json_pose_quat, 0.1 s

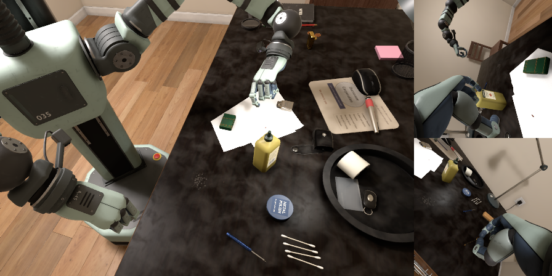R 519 81 186, 0 0 -100, 66 75 0, 0, tips 15 31 90, 16 45 92, 5 38 52, -9 36 47. L 371 501 119, 40 -12 -91, -30 92 -25, 38, tips 13 -4 97, 13 -73 95, 5 -36 62, -9 -34 55. Camera 739 178 603, -56 22 -80, 47 88 -9
{"right": {"position": [0.519, 0.081, 0.186], "rotation": [0.001, -0.356, -0.935, 0.001], "gripper": 0.000, "thumb": [0.015, 0.031, 0.090], "index": [0.016, 0.045, 0.092], "middle": [0.005, 0.038, 0.052], "ring": [-0.009, 0.036, 0.047]}, "left": {"position": [0.371, 0.501, 0.119], "rotation": [0.189, -0.173, 0.962, -0.098], "gripper": 0.038, "thumb": [0.013, -0.004, 0.097], "index": [0.013, -0.073, 0.095], "middle": [0.005, -0.036, 0.062], "ring": [-0.009, -0.034, 0.055]}}

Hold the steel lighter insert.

{"right": {"thumb": [0.015, 0.036, 0.088], "index": [0.016, 0.040, 0.089]}, "left": {"position": [0.366, 0.535, 0.112], "rotation": [0.142, -0.227, 0.961, -0.071], "gripper": 0.042, "thumb": [0.012, -0.001, 0.101], "index": [0.013, -0.075, 0.098], "ring": [-0.009, -0.033, 0.055]}}
